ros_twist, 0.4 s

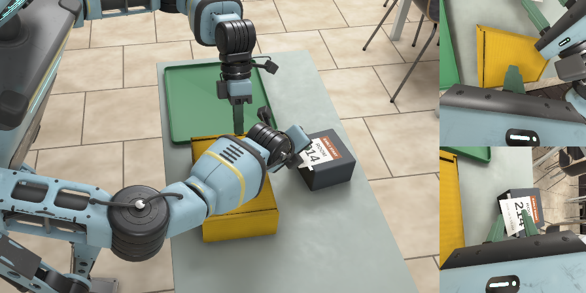R 680 89 93, 40 59 -70, 70 31 65, 36. L 538 95 153, 9 -42 -91, 21 -88 42, 0. Base. Camera 565 -680 916, -6 68 -73, 100 9 0

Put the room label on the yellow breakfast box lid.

right_twist: {linear: {x: 0.003, y: 0.002, z: 0.020}, angular: {x: 0.00, y: 0.01, z: -0.01}}
right_gripper: {position: 0.000}
left_twist: {linear: {x: 0.000, y: 0.000, z: 0.000}, angular: {x: 0.00, y: 0.00, z: 0.00}}
left_gripper: {position: 0.000}
cmd_vel: {linear: {x: 0.000, y: 0.000}, angular: {z: 0.000}}
